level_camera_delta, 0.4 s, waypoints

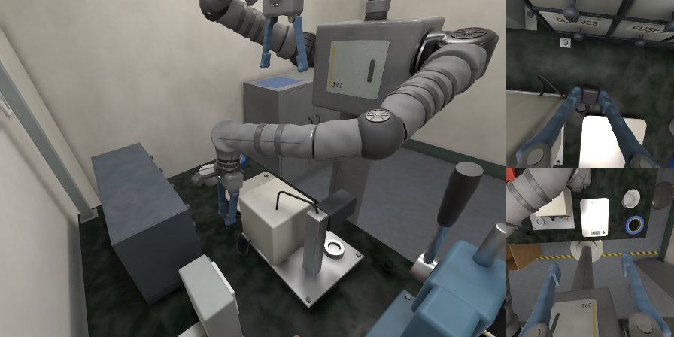R 76 114 698, 0 100 0, -68 0 74, 124. L -116 495 512, -14 98 -11, -53 2 85, 34. Camera 553, -4 54 84, 100 7 0

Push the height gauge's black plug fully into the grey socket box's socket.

L508397384488500506491
